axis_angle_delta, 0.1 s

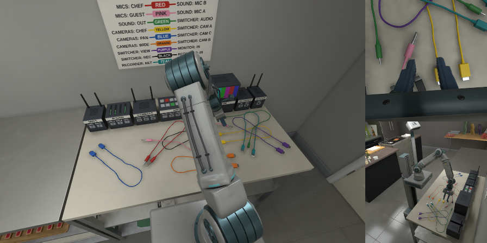R 542 -205 81, -10 -46 -88, -99 8 7, 33. Base. Camera 1 134 737, 66 -13 -74, -20 -98 0

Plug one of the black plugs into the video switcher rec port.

position: 0.7 3.3 -0.5; rotation: 0.15 -0.15 0.98 8.7
base: 0.0 0.0 0.0
